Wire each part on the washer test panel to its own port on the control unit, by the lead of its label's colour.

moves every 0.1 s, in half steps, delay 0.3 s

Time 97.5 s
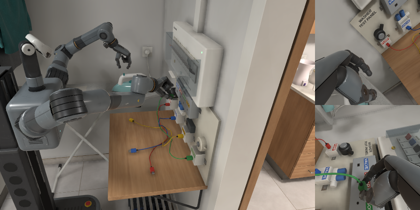C530 R523630496571569513514468594005t518531623i525560625m506545563r486543556e440588393 L456627581496600505402497482018t516477624i526429625m506457575r487460567e359616601

R521516492491490505500
R538530486483482507500
R543532484481480507500t503513497i499488496
R538528486483482507500t503515495i499485494
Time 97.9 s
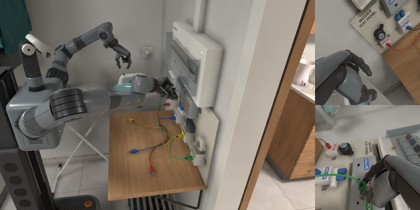C530 R524631496571570513514469594005t517531623i525560625m506545564r486543556e440588393 L456627581496600505402497482018t516477624i526429625m506457575r487460567e359616601

R523516492490490503500t503518494i499483493
Rt503520493i498480491
Rt503512496i499487495m500500499
R498498499500500500500t504510497i499489496
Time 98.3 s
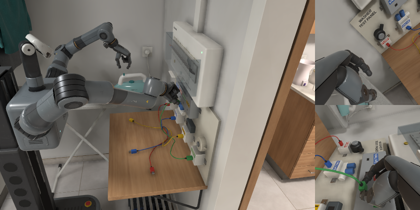C530 R532637493565575513502481598005t517531623i525560625m506545564r486543556e440581404 L456627581496600506402497482018t516477624i526429625m506457575r487460567e359616601

hold
hold
R500500500
hold
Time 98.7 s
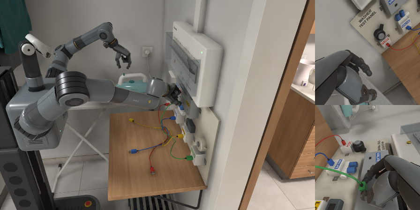C530 R533638493565575513500482598005t516531623i525560624m506545563r486543556e440581405 L456627580496600506402497482018t516477624i526429625m506457575r487460567e359616601

R502500499507504502500
R506500498511508503500
R508500500509506502500
R508500500
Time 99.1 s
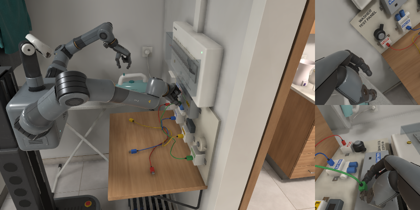C530 R533638493565575513501482598005t517531623i525560624m506545563r486543556e440581405 L456627581496600505402497482018t516477624i526429625m506457575r487460567e359616601

R509500502
R509500502
R513502501t502514496i499487495m500500501
R514504498t502517495i499485494
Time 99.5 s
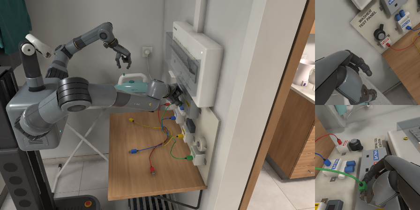C530 R534638493564575515504477597005t517531623i525560624m506545563r486543556e442584402 L456627580496600505402497482018t516477624i526429625m506457575r487460567e359616601

R514506498t502519494i499482493
Rt502522493i498480492
Rt502524491i498478490
Rt503525491i498477489
